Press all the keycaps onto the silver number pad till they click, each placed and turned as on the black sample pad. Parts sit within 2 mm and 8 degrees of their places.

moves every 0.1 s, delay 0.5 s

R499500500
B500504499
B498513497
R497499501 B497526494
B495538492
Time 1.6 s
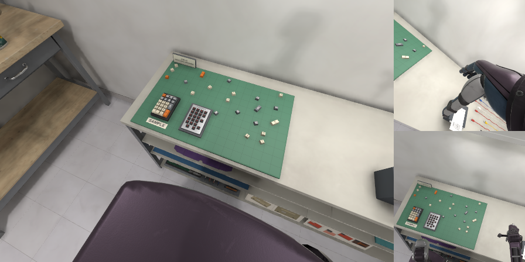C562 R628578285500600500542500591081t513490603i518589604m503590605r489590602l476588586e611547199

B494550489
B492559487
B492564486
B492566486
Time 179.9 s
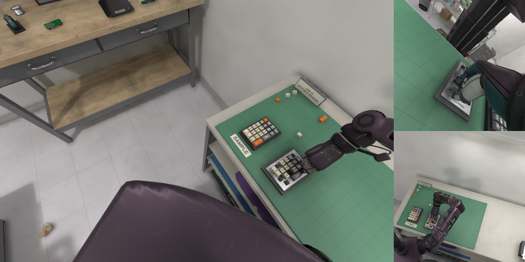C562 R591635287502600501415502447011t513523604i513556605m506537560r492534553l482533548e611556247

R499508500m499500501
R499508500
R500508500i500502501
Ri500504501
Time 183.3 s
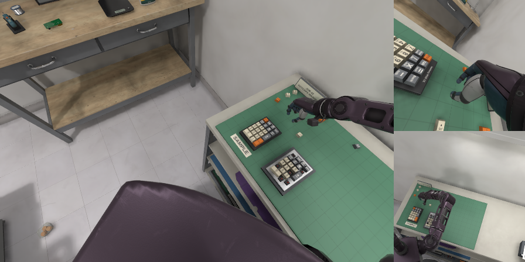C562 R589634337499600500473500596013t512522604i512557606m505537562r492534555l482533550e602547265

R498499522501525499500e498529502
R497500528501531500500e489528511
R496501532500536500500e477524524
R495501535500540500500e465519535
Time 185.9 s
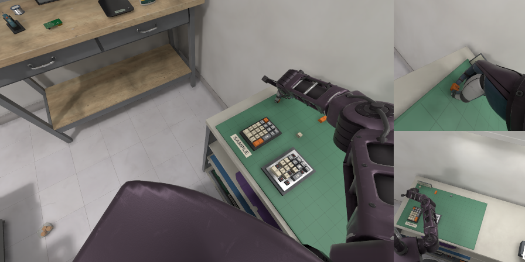C562 R586642364499600500570501571006t513525604i513552606m505537562r492534555l482533550e577567287

Rm500500497l500500498
Rr500500498
R499495499i501493498m500500497r500500498l500500498
R499486499
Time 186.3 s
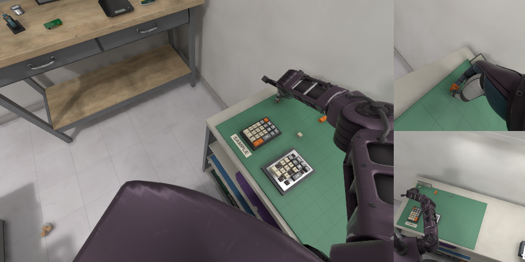C562 R586642364499600500570501571005t513526605i513550605m505537562r492534555l482533550e577567287

R499482497500497499500
R498486492500491499500r499501499l500501499
R498493484500481500500
R498496476500471500500e535483474
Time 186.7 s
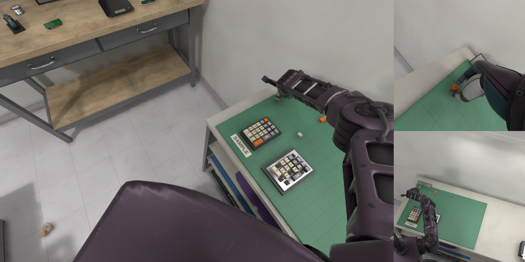C562 R586642364499600500570501571005t513526604i513549606m505537558r492534552l482533547e577567287

R498496470500464500500e537482470
R497496467500460500500e534482469
R497495468500460501500e530488468
R497495469499461501500e525491469
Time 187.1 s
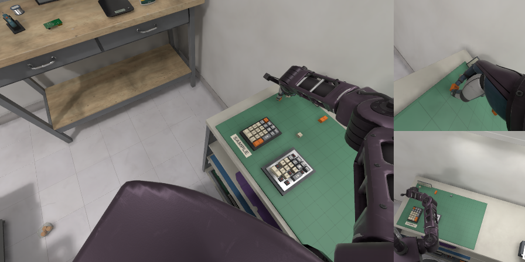C562 R586637363500600500567500574005t513526604i513549606m505537556r492534551l482534546e581563285

R497495470499463501500e520494473
R498496472500465500500e517499474
R498496474500467500500e515510473
R498496472500465500500
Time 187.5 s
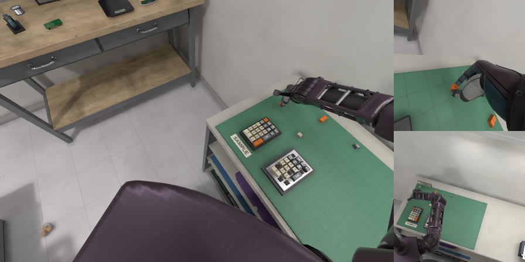C562 R586636353501600500530500595004t513526604i513549606m505537556r491535550l482534545e594557275

R497495470500462501500
R497494468500460501500
R497495468500460501500
R497497468500460501500
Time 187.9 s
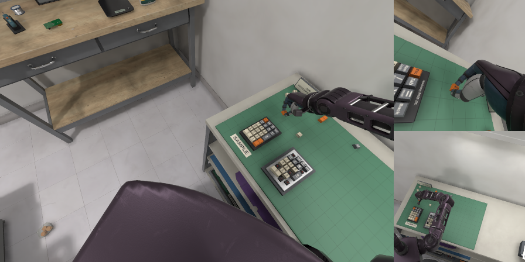C562 R585634342500600500481500598004t513526604i513549606m505537556r491535550l482534545e602555264

R497499468499460501500e500506496
R497500468499460500500e499503500
R497499469499460500500e499498503
R497500469499461500500e499497504
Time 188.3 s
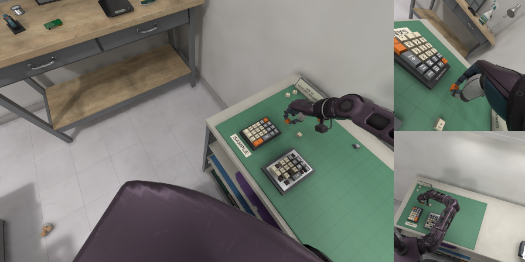C562 R585633331501600500438500578004t513526604i513549606m505537556r491535550l482534545e607562254

R497500468499460500500e499496505
R497500468499460500500e499492506
R497500469499461500500e499486508
R498500475499468500500e499484508
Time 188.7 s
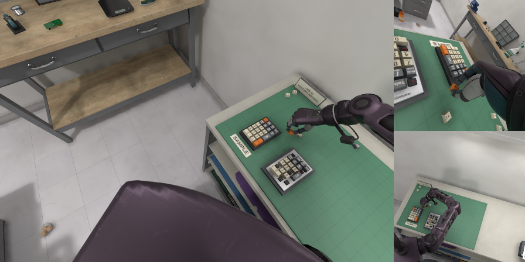C562 R584632319500600500407500536004t513526604i513549606m505537556r491535550l482534545e607565251

R498502481499476500500e498487509
R499502489499486500500e498492507
Re499497503
hold
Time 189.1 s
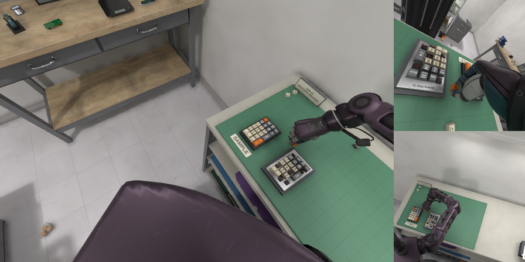C562 R584632308500600501400500491004t513526604i513549606m505537556r491535550l482534545e607563253

hold
hold
hold
hold
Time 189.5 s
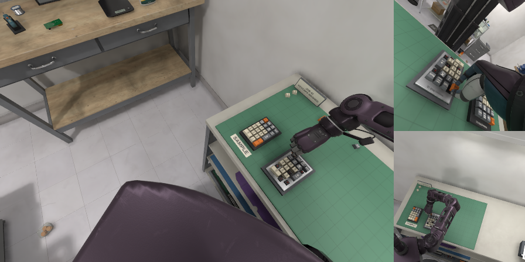C562 R583633299499600500412500452004t513526604i513549606m505537556r491535550l482534545e607558255

R499501499
R499502499e500498500
R499503499e499496503
R499502500t500505499i501495499e499496502
R499502500t500502500i500498500e499497501
Rt500499500i500501500
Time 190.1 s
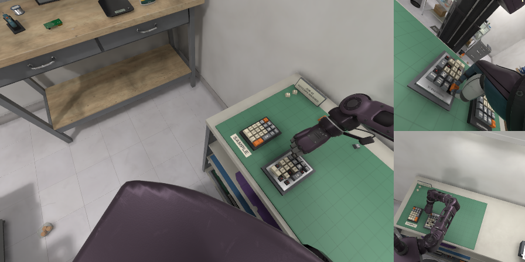C562 R583632299500600500413500451004t513526604i513549606m505537556r491535550l482534545e607558256

Rt500497500i499503500
Rt500495499i499505499
R499500500500500499500t500495499i499508499m500500502r500500502l500500501
Rt500498500m500501503r500500503l500500502
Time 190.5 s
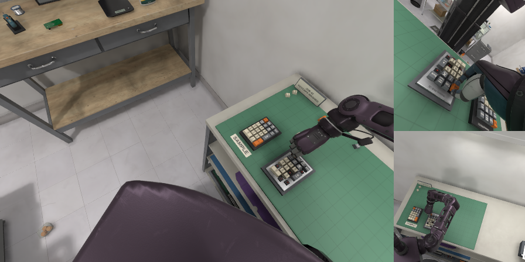C562 R583634299500600500413500451005t513526605i513550606m505537556r491535550l482534545e607557257

Rt500501500i500503500l501499504
Rm500500502l501498503
Rt500501500m500500502r500500502l501499502
Ri500499500l500500501
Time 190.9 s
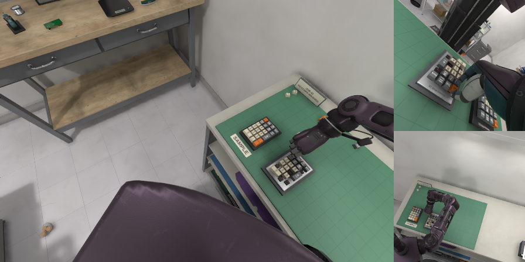C562 R584634299500600500413500451010t513522604i513553606m505537556r491535550l482534545e606557257

Rm500500502l500500501
R499498500501500499500r500499501
R501495501502500497500
R504494504503500495500m500499501
R509495507504500492500
R509498508504500492500
